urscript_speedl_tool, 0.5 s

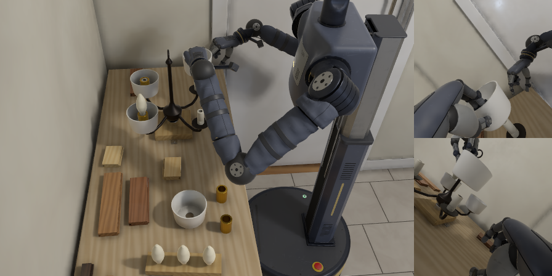R 32 932 1418, -48 85 -23, -77 -53 -36, 32, tips 15 14 124, 15 79 126, 6 44 74, -10 40 66, -21 39 60. L -23 805 1201, -8 85 52, 13 52 -84, 0, tips 15 -38 124, 24 -54 125, 7 -53 125, -10 -43 56, -22 -42 51. Base. Camera 1894, 0 69 72, 100 0 0

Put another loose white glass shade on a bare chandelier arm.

speedl(in_tool([0.000, 0.000, 0.000, 0.00, 0.00, 0.00]), a=5) # right
rq_move(170) # right
set_thumb([0.000, 0.000, 0.000]) # right
set_index([0.000, 0.000, 0.000]) # right
set_middle([0.000, 0.000, 0.000]) # right
set_ring([0.000, 0.000, 0.000]) # right
set_little([0.000, 0.000, 0.000]) # right
speedl(in_tool([-0.002, 0.010, 0.051, 0.00, 0.03, 0.04]), a=5) # left
rq_move(255) # left
set_thumb([0.000, 0.000, 0.000]) # left
set_index([0.000, 0.000, 0.000]) # left
set_middle([0.000, 0.000, 0.000]) # left
set_ring([0.000, 0.000, 0.000]) # left
set_little([0.000, 0.000, 0.000]) # left
set_base([0.000, 0.000, 0.000])
